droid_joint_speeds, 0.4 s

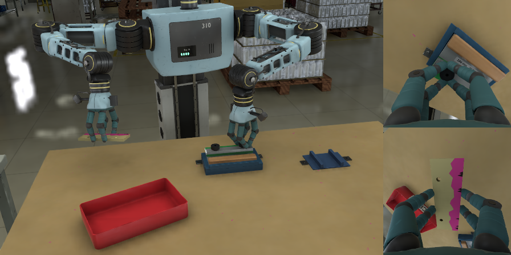R joints 76 109 -84 141 75 -74 -113, 333 -390 910, 23 -9 -97, -81 53 -24, 43, tips 18 -30 131, 19 30 131, -19 30 131, -19 -30 131. L joints 87 23 -101 99 84 -78 -171, 429 35 843, 1 0 -100, 37 -93 0, 0, tips 19 6 130, 19 -7 131, -19 -7 131, -19 7 131. Torso joints 662. Base. Camera 1438 -458 1412, -87 28 -42, 32 94 -5

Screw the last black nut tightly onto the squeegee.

[0.00, 0.00, 0.00, 0.00, 0.01, 0.00, 0.00, 0.74, 0.000, 0.000, 0.000, 0.000, 0.000, 0.000, 0.000, 0.000, 0.000, 0.000, 0.000, 0.000, -0.04, 0.02, 0.05, 0.02, -0.04, -0.02, 1.41, 0.84, 0.001, 0.042, 0.009, 0.000, -0.051, 0.014, 0.000, -0.050, 0.015, 0.000, 0.053, 0.015, -0.002, 0.000, 0.000, 0.000]
